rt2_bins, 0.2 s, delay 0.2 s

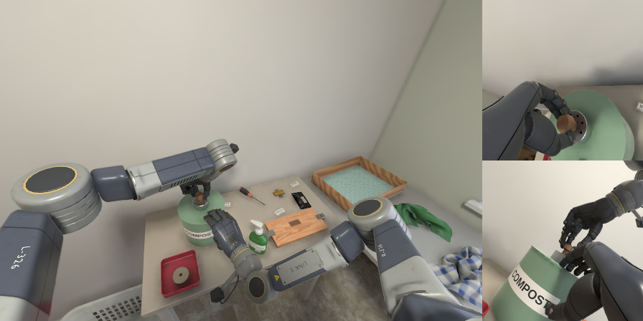R 511 31 116, 72 38 -58, 52 27 81, 62, tips 15 8 125, 21 85 125, 4 86 126, -12 86 122, -27 88 109. L 600 65 190, 0 1 -100, -63 -77 0, 24, tips 16 -27 124, 23 -67 125, 6 -67 125, -10 -40 64, -21 -39 58. Base. Camera 119 -13 664, 81 -11 -58, -14 -99 0

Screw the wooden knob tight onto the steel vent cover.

0 128 128 128 128 128 128 131 128 128 128 128 128 128 128 128 127 128 128 128 128 128 128 127 128 128 127 128 45 232 128 126 128 128 129 128 128 129 128 128 128 127 128 128 127 128 128 128
